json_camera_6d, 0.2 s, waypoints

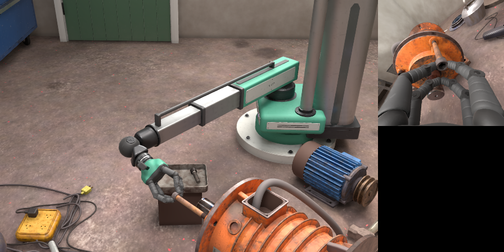R -38 219 1416, 67 60 -44, -67 74 0, 16, tips 17 -13 145, 18 18 147, -18 5 143, -18 -5 143. Camera 1184, -1 -86 -51
{"arm": {"position": [-0.038, 0.219, 1.416], "rotation": [-0.332, -0.294, -0.896, -0.669, 0.744, 0.004], "gripper": 0.016, "thumb": [0.017, -0.013, 0.145], "index": [0.018, 0.018, 0.147], "middle": [-0.018, 0.005, 0.143], "ring": [-0.018, -0.005, 0.143]}}

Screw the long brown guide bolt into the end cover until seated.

{"arm": {"position": [-0.034, 0.216, 1.414], "rotation": [-0.617, 0.077, -0.783, -0.426, 0.804, 0.415], "gripper": 0.001, "thumb": [0.019, 0.009, 0.133], "index": [0.017, -0.016, 0.128], "middle": [-0.018, -0.020, 0.128], "ring": [-0.018, 0.019, 0.128]}}
